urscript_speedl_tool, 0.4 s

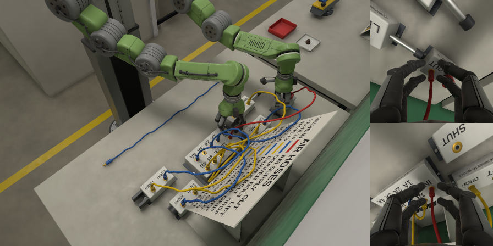R 167 845 545, 5 97 -22, 98 0 22, 22, tips 19 -19 147, 18 19 146, -18 19 146, -18 -20 147. L 409 864 703, 19 98 -3, 16 0 99, 23, tips 19 19 146, 18 -19 147, -18 -20 146, -18 19 146. Base. Camera 939, -1 83 56, 100 1 0

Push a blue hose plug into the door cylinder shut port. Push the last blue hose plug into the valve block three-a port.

speedl(in_tool([0.011, -0.047, -0.069, 0.04, 0.08, -0.48]), a=5) # right
rq_move(211) # right
set_thumb([0.000, 0.000, 0.000]) # right
set_index([0.000, 0.000, 0.000]) # right
set_middle([0.000, 0.000, 0.000]) # right
set_ring([0.000, 0.000, 0.000]) # right
speedl(in_tool([0.027, 0.016, -0.070, -0.16, 0.23, 0.40]), a=5) # left
rq_move(209) # left
set_thumb([0.000, 0.000, 0.000]) # left
set_index([0.000, 0.000, 0.000]) # left
set_middle([0.000, 0.000, 0.000]) # left
set_ring([0.000, 0.000, 0.000]) # left
set_base([0.000, 0.000, 0.000])
